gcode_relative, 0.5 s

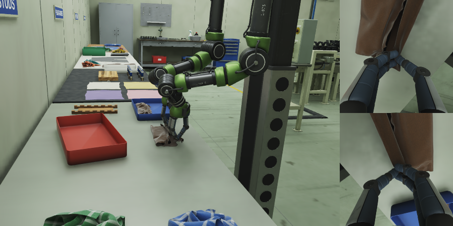R 326 -87 856, 4 2 -100, 96 -27 3, 0, tips 0 -4 146, 12 5 147, -12 2 146. L 328 89 855, 4 -2 -100, -97 -25 -4, 0, tips 0 7 147, 12 -4 147, -12 -5 147. Base. Camera 637 1257 1316, -22 -93 -29, -98 21 4

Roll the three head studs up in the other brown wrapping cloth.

T1 G91 G1 X-18.5 Y1.9 Z7.2 A-0.6 B-2.4 C0.0 S0.0
T2 G91 G1 X-10.8 Y0.3 Z4.9 A0.2 B-1.0 C0.0 S0.0
